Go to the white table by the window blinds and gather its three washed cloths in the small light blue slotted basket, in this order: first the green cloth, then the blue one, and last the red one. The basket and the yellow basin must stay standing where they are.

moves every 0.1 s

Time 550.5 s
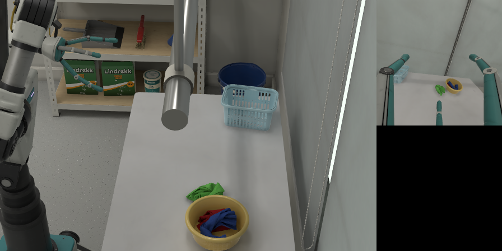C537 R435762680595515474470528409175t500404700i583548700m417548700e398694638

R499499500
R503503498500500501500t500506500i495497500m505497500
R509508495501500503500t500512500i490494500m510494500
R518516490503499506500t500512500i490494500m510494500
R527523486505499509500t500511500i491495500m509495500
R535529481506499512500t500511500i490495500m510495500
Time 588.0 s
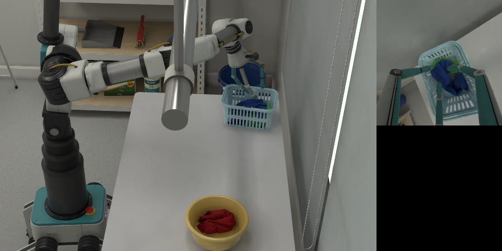C537 R568834743543590499418539458045t500470698i525514698m476514698e491752669

R484476443496492502500e491480444
R481488436496492503500
R480495433496492503500
R480499432496493503500
R481501432495493503500
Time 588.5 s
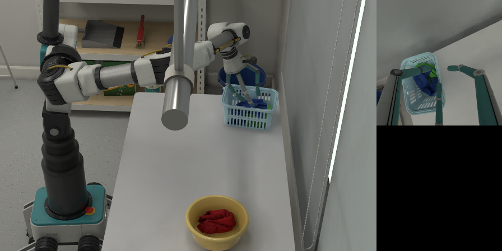C537 R561828719541591499422534447051t500468699i528516699m472516699e486746644

R481501433495493503500
R480500433495493503500
R480500433496493503500
R480501432496492502500e470504444
R480501432496492502500
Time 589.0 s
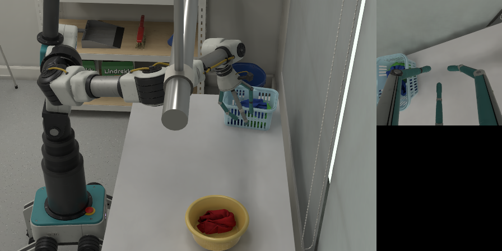C537 R552829691538593498427528438051t500468699i528516699m472516699e475747620

R480500432496492502500
R480501433496493503500
R481501433495493503500
R481501433495493503500
R480500433495493503500e458512458
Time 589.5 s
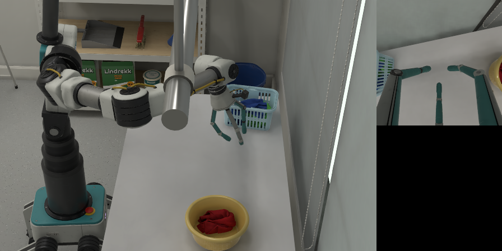C537 R544829664535593497433523429051t500468699i528516699m472516699e460750600

R480500432496493503500
R480500433496492502500
R481501433496492502500
R480501433495492502500
R480501433495493503500
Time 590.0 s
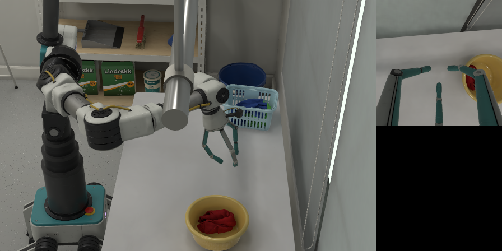C537 R536830636533594495441517421051t500468699i528516699m472516699e441757586

R481500433495493503500e458521476
R481501433496493503500e458520479
R481503433496493502500e459520482
R482509435496493502500
R484515439496493502500
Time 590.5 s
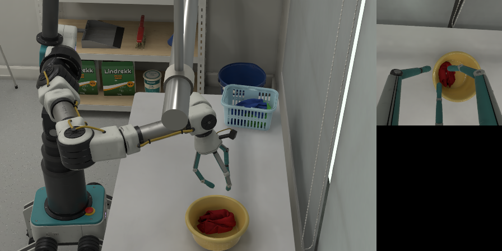C537 R528832609530595494449511415051t500468699i528516699m472516699e424765578

R489521453496494502500
R494524469497495502500
R498518484
hold
hold
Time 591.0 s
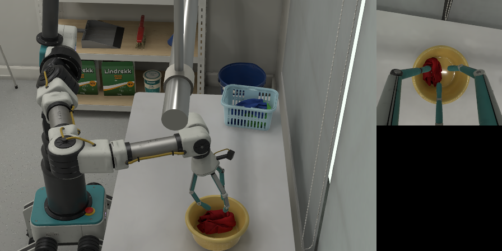C537 R525840596529596492454507411051t500468699i528516699m472516699e419770576

hold
hold
R500509501498497500500
R501520500497495500500
R502536499497492501500
